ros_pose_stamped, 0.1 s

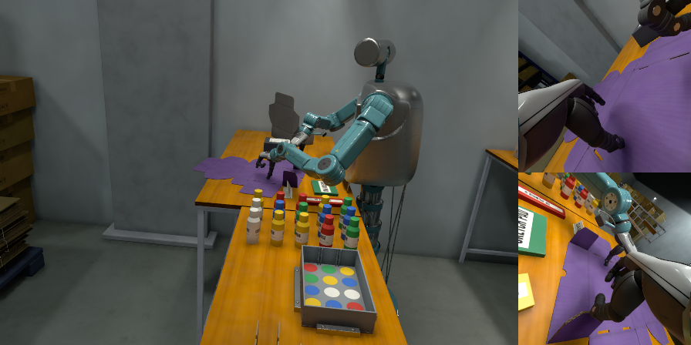R 381 -14 72, 7 11 -99, 51 85 13, 17, tips 17 25 107, 17 69 107, 6 44 74. L 512 99 32, 27 -19 -94, -76 56 -33, 50, tips 15 -2 124, 15 -91 125, 6 -43 74. Base. Camera 132 1799 658, 21 -91 -34, -97 -25 6
right_pose: {position: {x: 0.3811, y: -0.0137, z: 0.0720}, orientation: {x: 0.268, y: 0.961, z: 0.061, w: 0.017}}
right_gripper: {position: 0.0167}
right_thumb: {thumb_x: 0.0171, thumb_y: 0.0246, thumb_z: 0.1068}
right_index: {index_x: 0.0172, index_y: 0.0687, index_z: 0.1075}
right_middle: {middle_x: 0.0063, middle_y: 0.0437, middle_z: 0.0739}
left_pose: {position: {x: 0.5117, y: 0.0993, z: 0.0321}, orientation: {x: -0.444, y: 0.880, z: -0.148, w: 0.078}}
left_gripper: {position: 0.0499}
left_thumb: {thumb_x: 0.0150, thumb_y: -0.0022, thumb_z: 0.1241}
left_index: {index_x: 0.0151, index_y: -0.0908, index_z: 0.1254}
left_middle: {middle_x: 0.0063, middle_y: -0.0435, middle_z: 0.0742}
base: {forward: 0.0000, left: 0.0000, turn_left: 0.000}

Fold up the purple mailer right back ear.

right_pose: {position: {x: 0.3988, y: -0.0400, z: 0.0890}, orientation: {x: 0.267, y: 0.962, z: 0.060, w: 0.016}}
right_gripper: {position: 0.0165}
right_thumb: {thumb_x: 0.0172, thumb_y: 0.0247, thumb_z: 0.1067}
right_index: {index_x: 0.0172, index_y: 0.0688, index_z: 0.1075}
right_middle: {middle_x: 0.0057, middle_y: 0.0438, middle_z: 0.0742}
left_pose: {position: {x: 0.5103, y: 0.0984, z: 0.0223}, orientation: {x: -0.446, y: 0.878, z: -0.154, w: 0.078}}
left_gripper: {position: 0.0537}
left_thumb: {thumb_x: 0.0204, thumb_y: 0.0016, thumb_z: 0.1241}
left_middle: {middle_x: 0.0060, middle_y: -0.0436, middle_z: 0.0747}
